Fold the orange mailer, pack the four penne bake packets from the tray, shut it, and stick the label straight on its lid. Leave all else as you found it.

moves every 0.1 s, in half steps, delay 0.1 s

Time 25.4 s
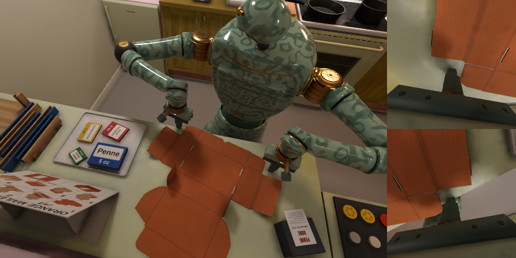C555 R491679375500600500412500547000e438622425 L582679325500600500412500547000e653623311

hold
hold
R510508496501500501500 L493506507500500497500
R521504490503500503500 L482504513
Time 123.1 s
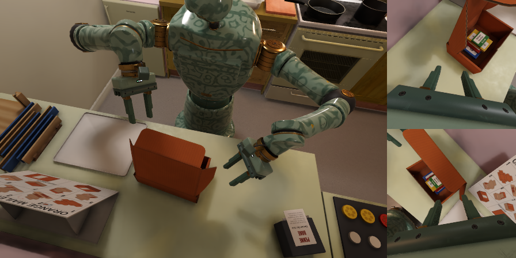C555 R463619340506583444426466442049e408599415 L534647307442578475474511596049e625617360

R466512512485530483500 L503480506495470511500
R475514506486528486500 L503482506495468511500
R479516505486528486500 L500478508495468511500
R482518502486530486500 L497476511493470510500
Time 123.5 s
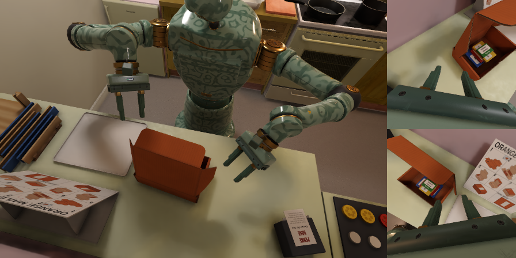C555 R458621342503576436414470460049e403602421 L534643308443572461454512588049e629616362

R483518500486530486500 L495478511493470510500
R484518499484528485500 L496478510493468513500
R484518499484528485500 L496476510493468513500
R484516499486530486500 L496476510493470513500
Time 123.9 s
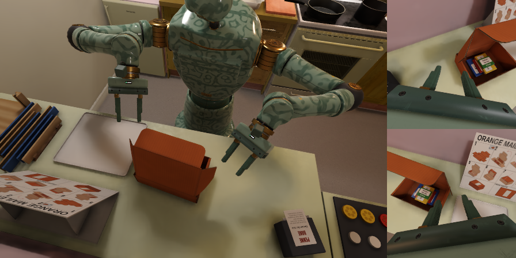C555 R454625342497568427404477482049e400606424 L534638310448565445435511575049e630614363

R489516497484530488500 L493478510495470511500
R494516497483530486500 L493482510495468511500
R500514497484530485500 L487484510495468511500
R521516490484530485500 L466486518493468513500
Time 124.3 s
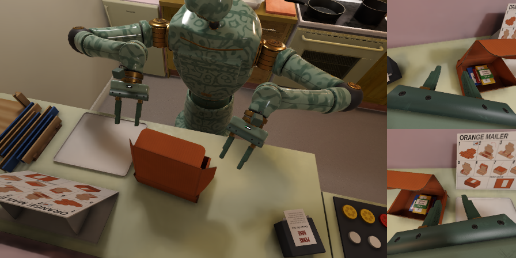C555 R452629341487560421401487506049e399609425 L532634312456558431419508558049e628613362

R542520482486528486500 L448486525493470513500e427474463
R548518482488522489500 L445490522493476510500
R538508486491516492500 L458496518496484507500
R522502494 L476500510499490504500
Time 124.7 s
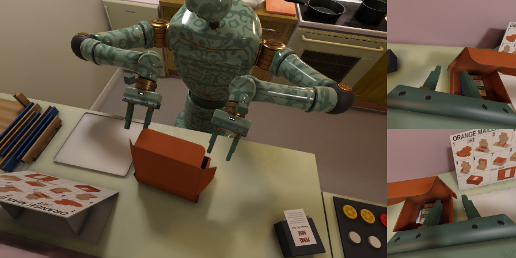C555 R460632338479554418403497524049e405609415 L522632317466552421409503541049e615608355

R510500498499504499500
hold
hold
hold
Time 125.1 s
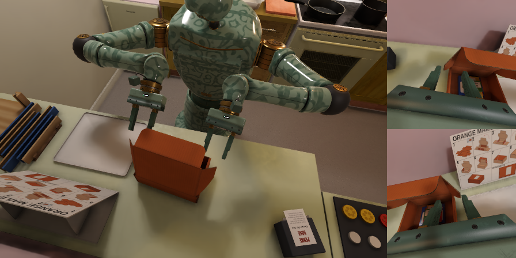C555 R462632337477553418404499527049e408609412 L520632317468551420408502539049e610608354

hold
R500498503
R499496504
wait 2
R501500501
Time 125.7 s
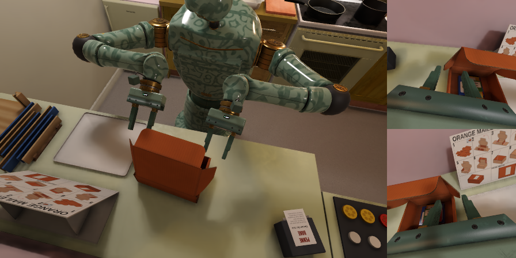C555 R462632337477553418404499527049e408608412 L520632317468551420408502539049e610608354

hold
R496502496499496501500 L501500496499504499500
R486504489500492503500 L504504482499508499500
R475512477500488503500 L501512465499512499500
R474522464499488501500 L496522452497512497500
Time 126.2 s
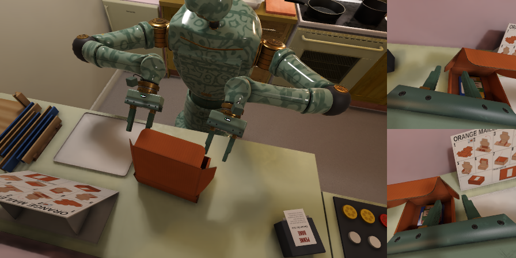C555 R460633336479553418403498523049e407610413 L521633315465551421409503542049e611609354

R478524459499492501500 L489524454497508497500
R486520465499496501500 L488520466
R498510479500504500483 L487510485501496501483
R510504493501514496500 L487504502504486504500
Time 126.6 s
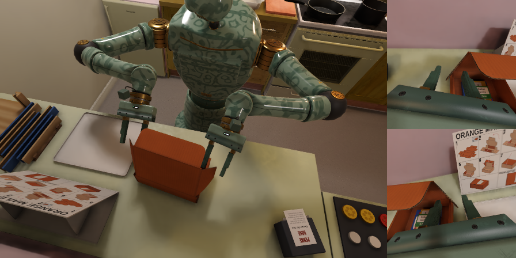C555 R456638328482552417402497519049e405616415 L519637306462551422411505546049e612614353

R517500500503522494476 L486500509506480503477
R521498501503524494500 L485498513506478503500
R521498498503524494496 L483498512506476503496
R521498495503524494500 L482498510504476504500
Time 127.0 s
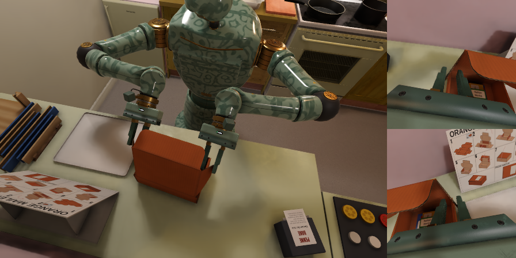C555 R460638327471555422406501535021e412613406 L515638308474553420405500531021e602612350

R521498495498520496479 L480498509502480504479e452482493
R520500497497514497500 L483500509499486504500
R508502500494510500500 L493502507496490504500
R502502504493508502500 L502502507494494503500
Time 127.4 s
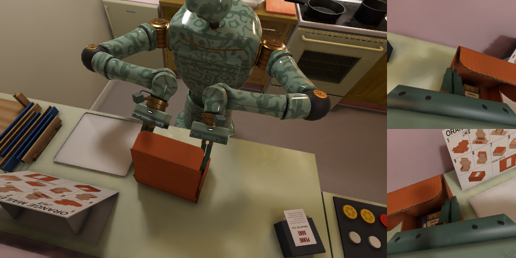C555 R464638326465555424410503543002e418612402 L511638310480553417402497522002e595610349

R499506510489502503500 L506506508489498503500
R497508514486498506500 L509508511486502503500
R498510517483494509500 L512510511483508503500
R498510517485492510500 L513510510482510502500
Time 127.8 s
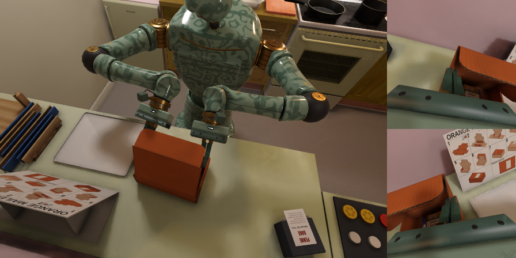C555 R465640328465545418409504541002e417614402 L512640312476543413403497525002e597613349

R498512517483490512500 L513512512480510500500
R498512517483492509500 L513512512482508502500
R497510514487494507524 L510510510484504502500
hold
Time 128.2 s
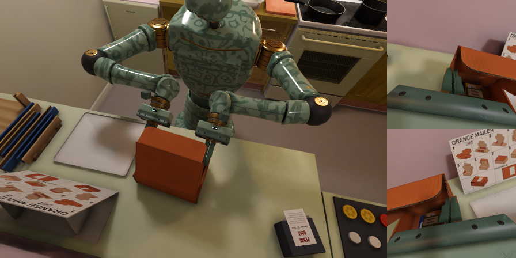C555 R465642331468534412406502534002e414618404 L514642314470532410405499532002e601617350

R496500504499502501500
hold
R503498506 L503500500500500500500
R505494513
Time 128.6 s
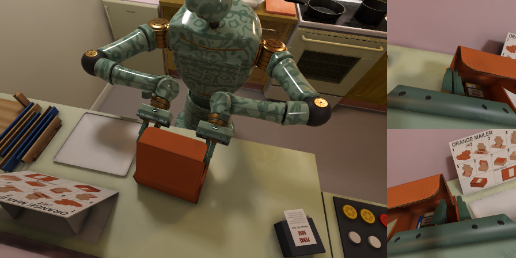C555 R465642332468533411406501534026e413619405 L514642314470531410405500532002e601618350

R511488529e500492500
R518480548e501488499
R511478552504494501500
R490480543513484507500
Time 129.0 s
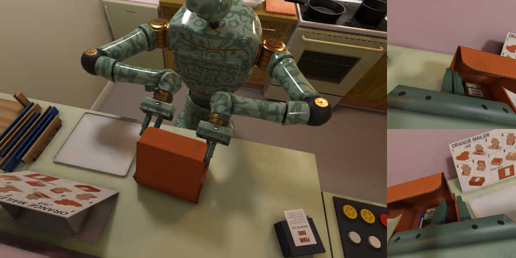C555 R467640339468533411406501534026e414618405 L514642314470531410405500532002e602618350

R472482532519476512500
R469478526520472514500
R475474520521470512500
R483466515521470512500
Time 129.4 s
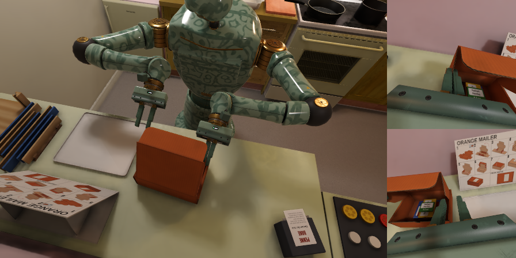C555 R461635346482544412402488514026e402612419 L514642314470531410405500532002e602618350

R490462507521472512500
R494456500520472514500e488464533
R498454496520472514500
R503452494520470514500
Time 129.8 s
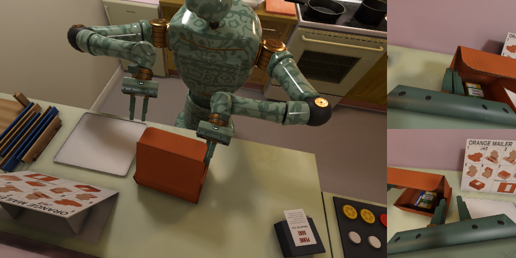C555 R460627346494556417403478491026e399605426 L514642314470531410405500532002e601618350

R508458491520470514500
R512466487520472514500
R522480483521472512500
R528488477521472512500
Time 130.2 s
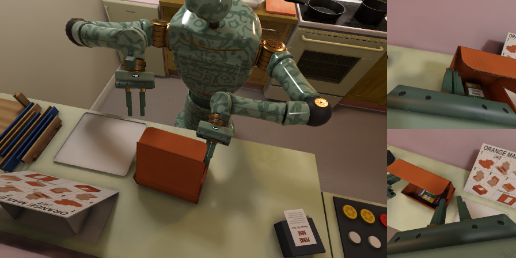C555 R461620344503567426409472471026e401601426 L514642314470531410405500532002e601618350

R535496472520472514528
R536498471520472514500
R536498471520472514500
R536498471520472514500
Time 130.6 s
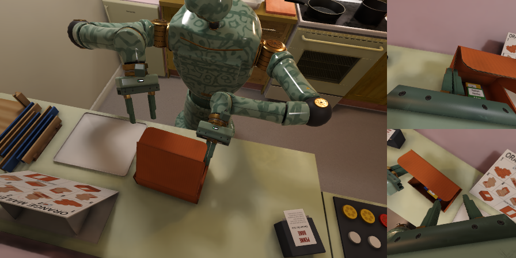C555 R468620338510578439420470449054e407598417 L514642314470531410405500532002e601618350

R536498471520472514500
R536498471519472512500
R536498471519472512500
R536498471520472514500
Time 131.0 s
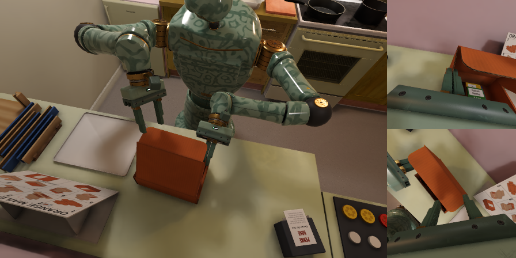C555 R477620331513589456438473427054e421595404 L514642314470531410405500532002e601618350

R533498471520472514500
R531500474519472512500
R529508475519472512500
R531520474520472514500
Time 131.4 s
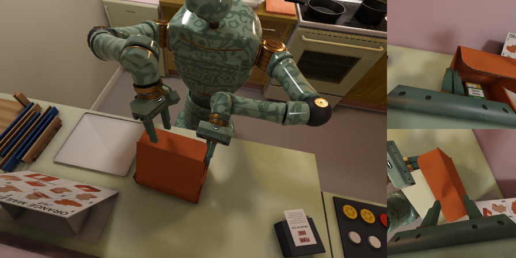C555 R484620325511596473457480412054e436593395 L514642314470531410405500532002e601618350

R526520478514480511500
R514510488506490506500
hold
hold
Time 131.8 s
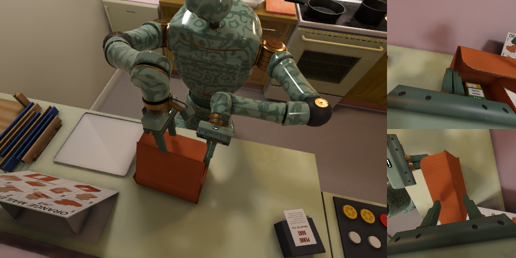C555 R487623322508598481467485407054e445593391 L514642314470531410405500532002e601618350

hold
R500508494500498500500
R498518487500494500500
R498524487504494498500
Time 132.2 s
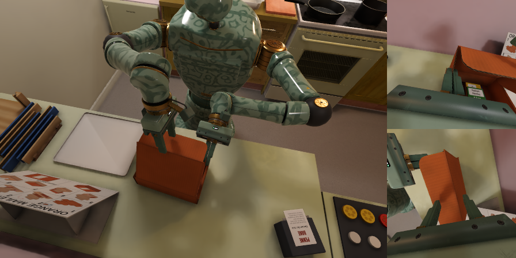C555 R487624322508598481468485407054e445594391 L514642314470531410405500532002e601618350

R498526493508498497500
R500524497510500496500
R500522497510500496494
R500520497508498497500
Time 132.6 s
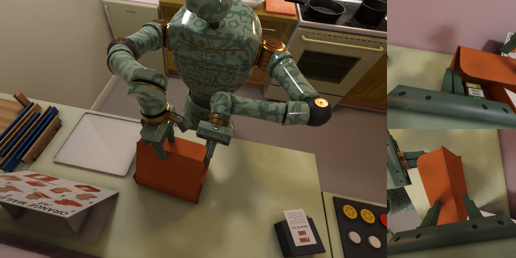C555 R486630320511599487469491405054e447597389 L514642314470531410405500532002e601618350

R500518497507498498500
R499512499504500498500
R500506500
hold
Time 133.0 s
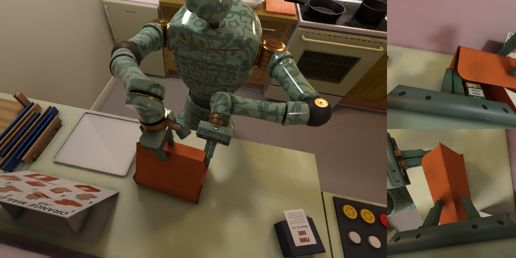C555 R486632320513599492470496405048e450599388 L514642314470530410405500532002e601618350

hold
hold
hold
L500498500501500501524
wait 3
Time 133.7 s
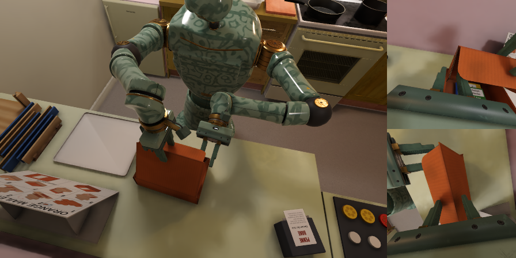C555 R486632320513599492470496405048e450599388 L514642314470531410405499532026e602618350

L502496507
L503494514e499492501
L509490528e501490501
L515484545e504492501
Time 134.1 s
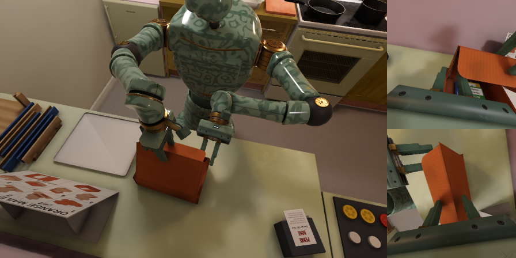C555 R486632320513599492470496405048e450599388 L515642316470531410405499531026e602618350

L524486539500504497500
L529492516503510494500
L538500495505518489500
L549502486510526484500
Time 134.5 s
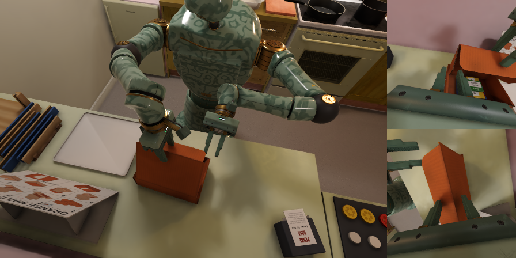C555 R486633320513599492470496405048e450599388 L520640322466533412407502536026e606616351

L549504483509532481500
L538504486508534483500
L524506487508534483500e560484541
L514508488511532483500
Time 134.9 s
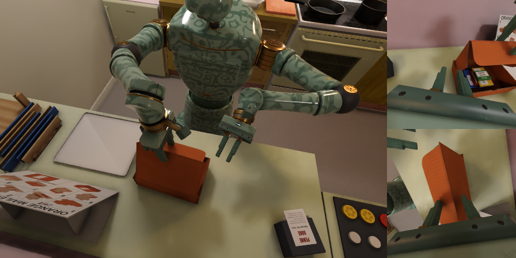C555 R486632320513599492470496405048e450599388 L529641318453543423418510556026e625614360

L508508488511534483500
L507512487509534481500
L504512487509534481500
L500510489509534481500
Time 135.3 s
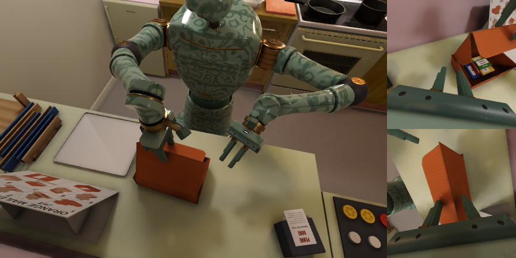C555 R486633320513599492470496405048e450599388 L531643315443555439435515575026e632610366

L498510490509532481500
L496512493508532483500
L491512497508534483500
L491512497509534481500
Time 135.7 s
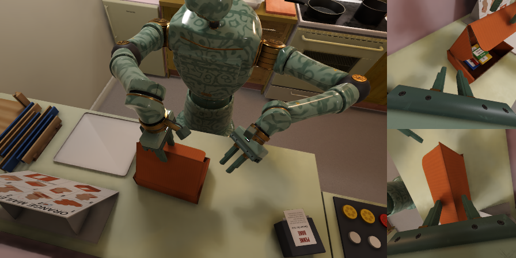C555 R486633320513599492470496405048e450599388 L530646313439566457456517588026e631607365

L490510499509534481540
L489512500509534481540
L489512500508534483540
L487512499508532483535
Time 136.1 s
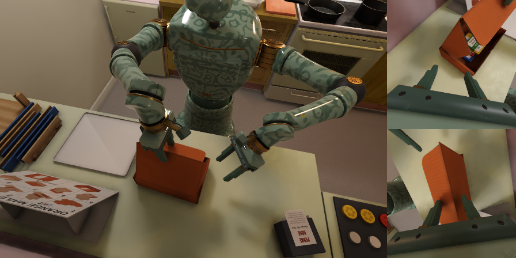C555 R486633320513599492470496405048e450599388 L528648312440577477481514597066e625607361

L490512499509532481500
L490512499509532481500
L490512499508532483500
L492512500508532483500e443490479
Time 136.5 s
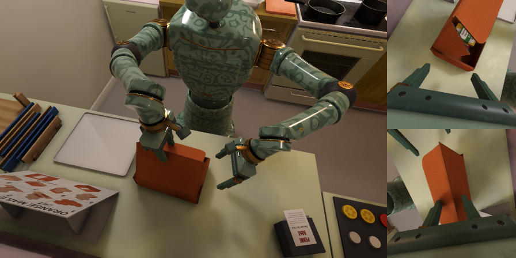C555 R486633320513599492470496405048e450599388 L526651312448585496506508599099e615607356

L487514499508530483500e439492480
L477522498507526484500
L470532499504518490500
L466534501
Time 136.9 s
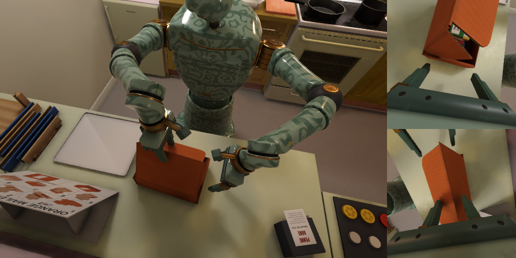C555 R486633320513599492470496405048e450599388 L522655312458590511527501596099e603606352

L472536503
L483538503499500499500
L494532503
hold
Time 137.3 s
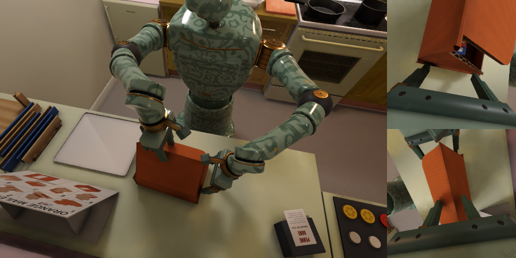C555 R486632320513599492470496405048e450599388 L517662312459591512529500596099e597610350

L500522500
hold
hold
R503508503499500501500
R503514508496498502500
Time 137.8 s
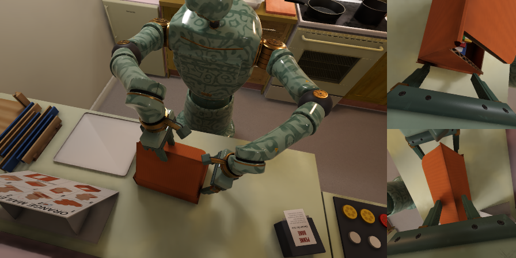C555 R486632320513599492470496405048e450599388 L517662312459590512529500596099e597610350

R505524515494500503500
R505530521492500503500
R506540522490500504500
R509552525490500504500
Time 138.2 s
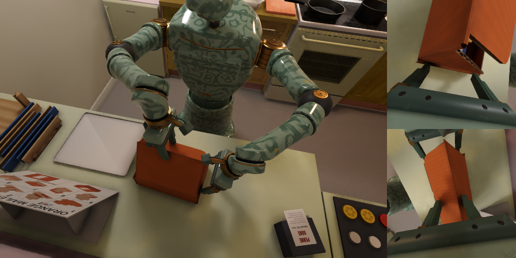C555 R487635323510598485470489405049e441602390 L517662312459590512530500596099e597611350

R505546515487502505500
R503540511486502503500e466514512
R499538504490502502500
R499534499494500503500
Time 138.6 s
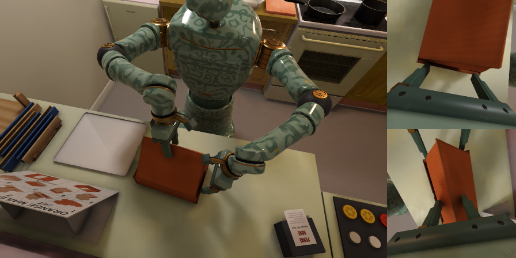C555 R489643327508597477470480407049e435604392 L517662312459590513530500595099e596611350

R497530494
R497522494501500499500 L500522500
R497514494
hold
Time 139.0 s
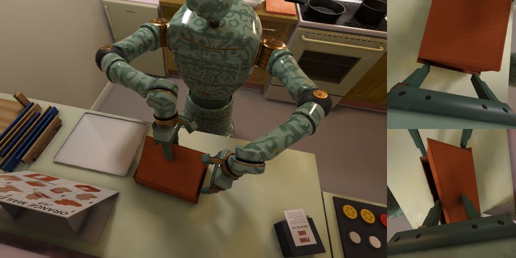C555 R489647327507596475470478407049e434607392 L517662312459590513530500596099e596611350

hold
hold
R499518501489500506500
R500528506478502509500
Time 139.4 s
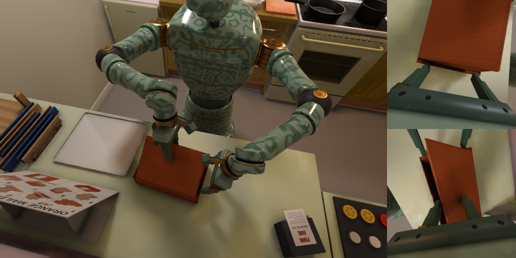C555 R489648327507596474470477407048e433607392 L517662312459590513530500595099e596610350

R500536508471502511500
R500536506471500511500
R500532506475500509500
R500526503483500506517 L503520500
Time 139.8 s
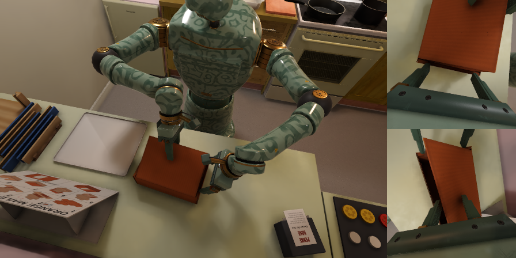C555 R489653328500589454472456415049e428611394 L517662312459590513530500595099e596611350

R500518506500500500500 L520508494
R503512508517500494500 L539492488
R505504513525500491500 L567470481
R506504514528500491500 L580456483497498500460
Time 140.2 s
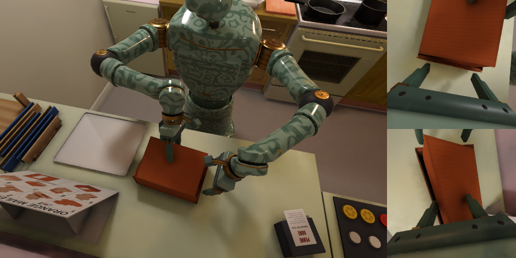C555 R490656330501590457471459414067e428611394 L523661310460591512529500596099e602610351

R507504515528502491500 L570470484486496500460e561482520
R507504515528502491500 L551488488475494501460e561486523
R505506513525500491500 L539498491467492499464
R503506508522498491500 L539500491466492501500
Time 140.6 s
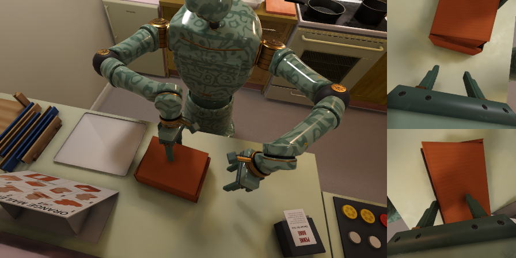C555 R490657332505596472468475408066e430610393 L535656307459591502527509596059e612607354

R502510507521498492500 L542502491463492501500
R503510506521498492500 L545502490463492501500
R503510506521498492500 L548504493463490501500
R502510504521498492500 L548504493465490502500
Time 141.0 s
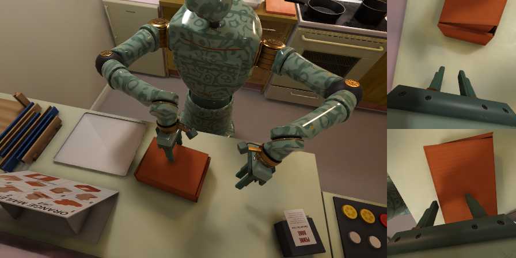C555 R491658333511599489468493405066e434611391 L545656305460587473520537591033e628609363

R503508503521498492500 L549504495465492502500
R503508503521498492500 L551502493463492501500
R503512503517498494500 L549502492463492501500
R503516503513498495500 L549500492463492501500
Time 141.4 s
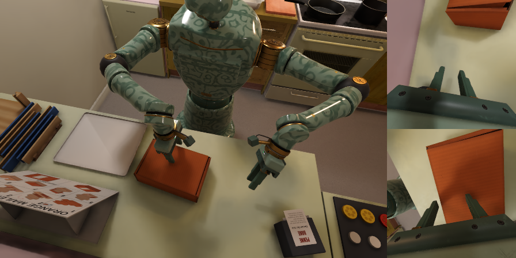C555 R491659333515599502469506405066e437612390 L554657304461578452515557581033e637612369

R501512501 L549500495463492501500
R503508503503502497500 L551498493463490501500
R503500503501508496500 L551500493463490501500
R504488501503516494500 L548500493463492501500
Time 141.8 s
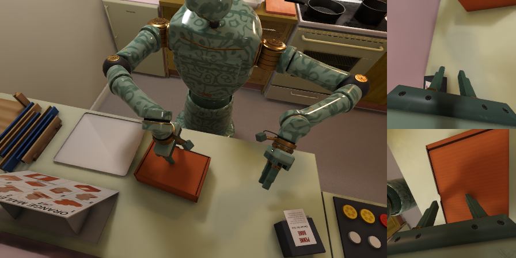C555 R491660333517598506469511406066e438613389 L565656302464562430509577563033e646617379

R503474500503526491500 L549498495463492501500
R500462500501534487500 L551494496462490502500
R489460497501536487500 L551494496462490502500
R480464495501536487460 L548496496463492501500
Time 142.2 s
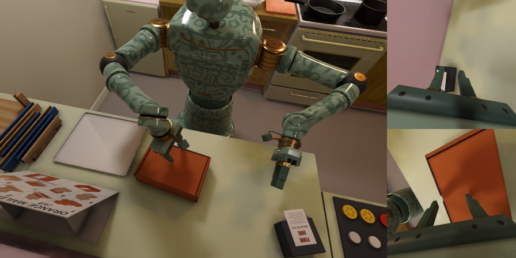C555 R491655333525597503452515414066e434610391 L576656301469538413504592539033e653622390

R479474493501536487460 L540496496462492499500
R477482495501536487460 L534496496463492501500
R476486493500536489464 L535504486469492501500
R472486492500536489500 L536514477477494501500
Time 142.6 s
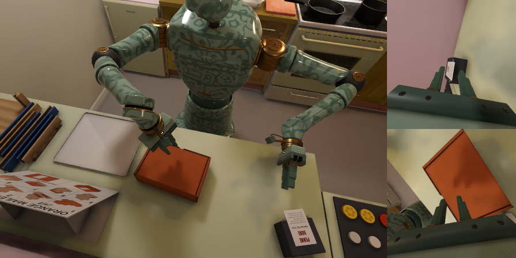C555 R486650332533594495432521429011e427609395 L584656300474515405502599514033e654624392

R469486492501536487500 L521522470486496500500
R464488491501536487500 L504524467
R463488490500536489500 L495516479
R463488490500538489500
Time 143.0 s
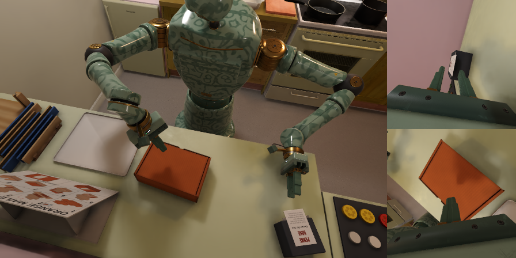C555 R480648330539591487420526446000e422609399 L588660295476506403502600506033e652626389

R463488490500536489500
R462488491501536487500
R462488491501536487500
R464488491501536490500
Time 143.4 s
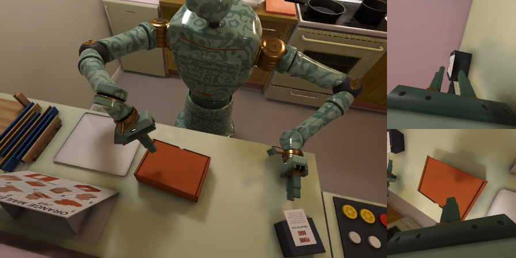C555 R471645327542587475410535472000e414609406 L588661294476506403502600506033e652627388

R472490492500528492500e482490519
R480492495500520494500 Le500494497
R489496497500510497500
hold
